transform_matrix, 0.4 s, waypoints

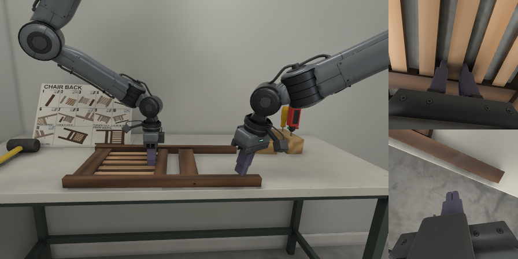R 114 -125 91, 13 24 -96, 88 -47 0, 0. L 182 218 16, 0 0 -100, 87 49 0, 25. Base. Camera -477 -239 349, 89 39 -25, 41 -91 4
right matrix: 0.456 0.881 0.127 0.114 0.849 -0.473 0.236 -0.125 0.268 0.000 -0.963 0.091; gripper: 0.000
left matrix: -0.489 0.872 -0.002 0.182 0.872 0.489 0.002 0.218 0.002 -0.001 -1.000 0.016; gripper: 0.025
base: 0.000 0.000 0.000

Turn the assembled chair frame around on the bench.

right matrix: 0.457 0.880 0.132 0.128 0.849 -0.475 0.231 -0.128 0.266 0.007 -0.964 0.095; gripper: 0.040
left matrix: -0.497 0.868 0.008 0.183 0.868 0.497 -0.002 0.219 -0.006 0.006 -1.000 0.015; gripper: 0.035
